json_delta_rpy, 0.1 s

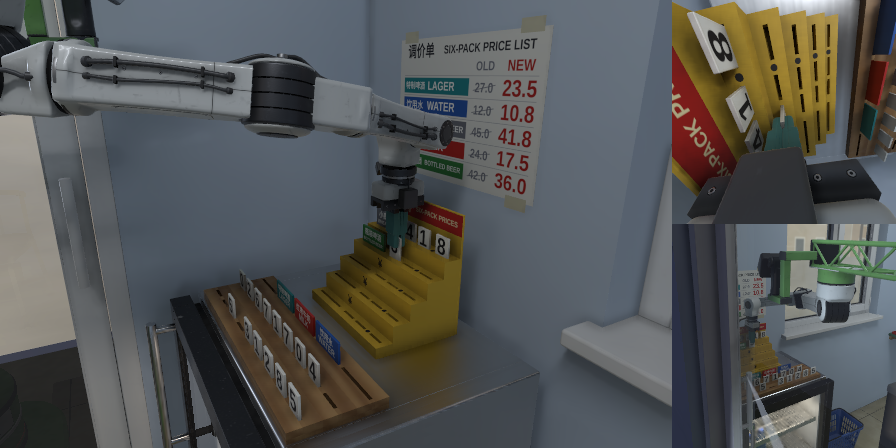R 963 48 164, 0 2 -100, -100 -6 0, 4. Base. Camera 490 -752 492, 37 88 -30, 92 -40 -1

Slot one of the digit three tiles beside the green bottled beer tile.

{"arm": {"position": {"x": 0.2, "y": 0.1, "z": -2.7}, "grip": 0.00}}
